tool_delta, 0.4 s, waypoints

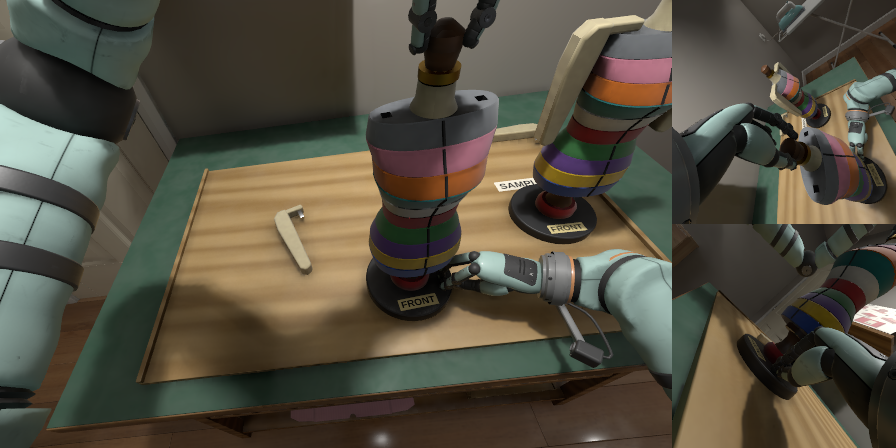R 122 411 230, -61 76 24, -71 -66 26, 0, tips 10 42 102, 18 40 105, 2 46 107. L 71 82 246, 2 100 1, -84 2 -54, 8, tips 3 -23 106, 25 -50 105, 6 -37 60. Base. Head 18 31. Camera 443, -7 75 66, 100 10 0

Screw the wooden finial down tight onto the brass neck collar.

R500493510502501501500t503499501i499494498m501490497 L498498502499500500501t493499498i504495500m500500499 B500500500 E499500
